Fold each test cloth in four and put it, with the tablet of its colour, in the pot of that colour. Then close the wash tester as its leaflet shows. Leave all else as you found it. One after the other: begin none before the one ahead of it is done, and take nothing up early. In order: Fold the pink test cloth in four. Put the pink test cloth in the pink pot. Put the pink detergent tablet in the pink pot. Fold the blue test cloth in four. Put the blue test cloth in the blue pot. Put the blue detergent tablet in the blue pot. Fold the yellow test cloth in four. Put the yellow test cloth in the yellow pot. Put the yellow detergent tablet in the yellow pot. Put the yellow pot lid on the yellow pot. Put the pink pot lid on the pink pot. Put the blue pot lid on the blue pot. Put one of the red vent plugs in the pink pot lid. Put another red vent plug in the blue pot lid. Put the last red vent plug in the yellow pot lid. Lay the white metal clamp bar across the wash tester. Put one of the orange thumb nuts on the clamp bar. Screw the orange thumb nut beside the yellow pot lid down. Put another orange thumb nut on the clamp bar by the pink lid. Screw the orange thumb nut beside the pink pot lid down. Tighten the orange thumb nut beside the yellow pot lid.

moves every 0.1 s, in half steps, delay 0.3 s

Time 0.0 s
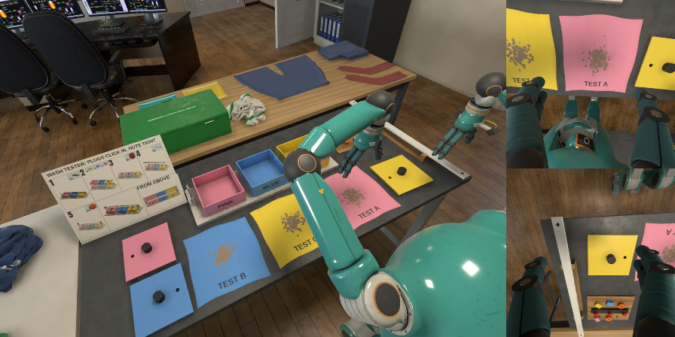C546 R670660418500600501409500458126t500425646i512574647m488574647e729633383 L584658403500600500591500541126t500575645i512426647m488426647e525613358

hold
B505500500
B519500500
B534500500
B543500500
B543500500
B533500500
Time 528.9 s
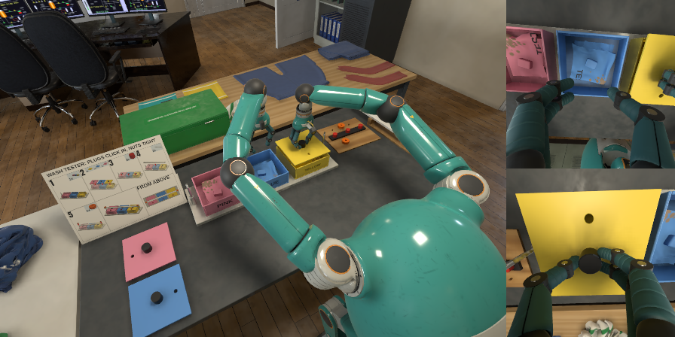C546 R543678459500600500409500457023t500477645i512518646m488516646e614629437 L499659438500600500591500542048t500534646i512468647m488468647e483624368

R500512500
R500512500
R502510500
R502508500
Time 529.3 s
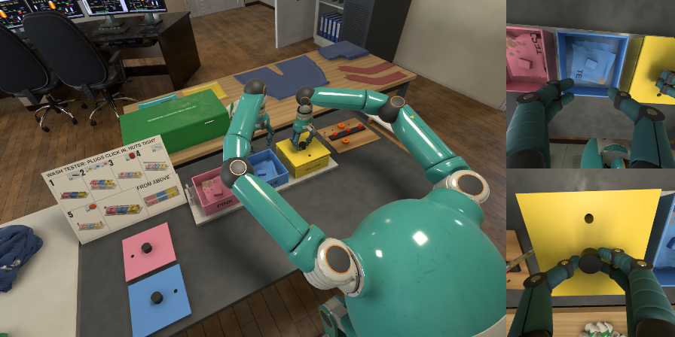C546 R543681459500600500410500457023t500477645i512518646m488516646e615630437 L499659438500600500591500542048t500534646i512468647m488468647e483624368

R500508500
R500508500
hold
R500508500
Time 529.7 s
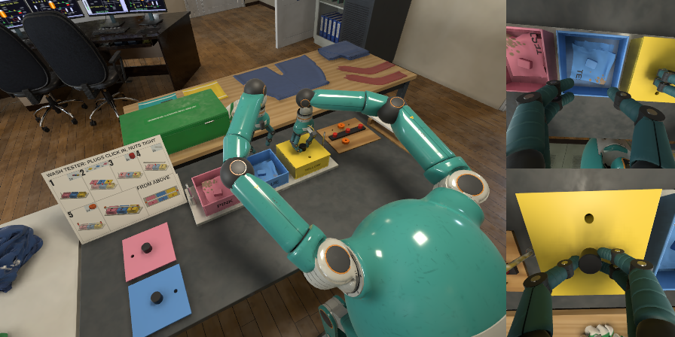C546 R544682459500600500410500457023t500477645i512517646m488516646e615631438 L499659438500600500591500542048t500534646i512468647m488468647e483624368

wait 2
R500504500
R500502500t500515495i500487496m500488496
R500500500t500505499i500496499m500496499e496492498
R500498500t500499500i500501500m500501500
Rt500498500i500502500m500502500
R500498500t500497500i500503500m500503500
R500490500t500496500i500504500m500504500
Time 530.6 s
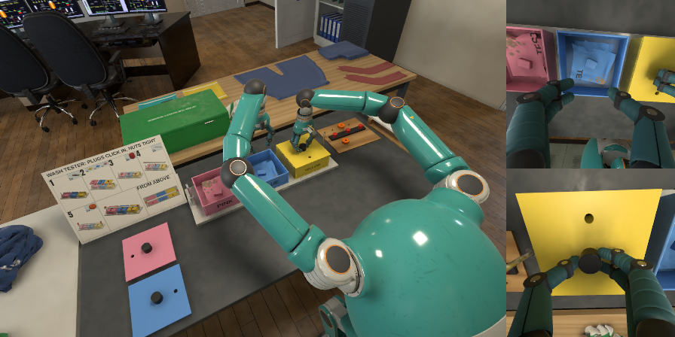C546 R544682459500600500410500457024t500477645i512518646m488517646e615630438 L499659438500600500591500542048t500534646i512468647m488468647e483624368

R500478500t500493500i500511500m500512500
R500460500t500496500i500509500m500510500
R502450498500498500500
R506454494500494500500
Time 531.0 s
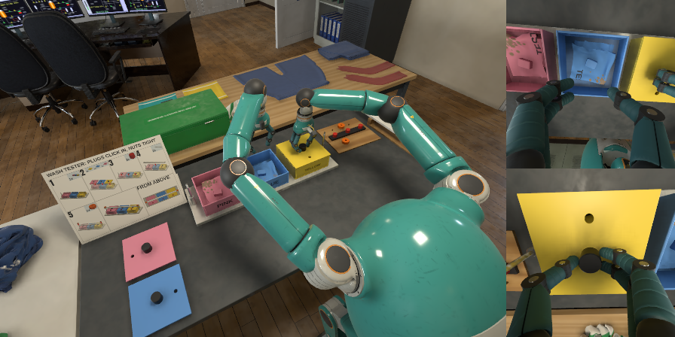C546 R544681459500600500410500457032t500472645i512522646m488521646e615629437 L499659438500600500591500542048t500534646i512468647m488468647e483624368

R513464487500490500500
R529474471500484500500
R548478456498480500500e560476509
R561484447498480500500
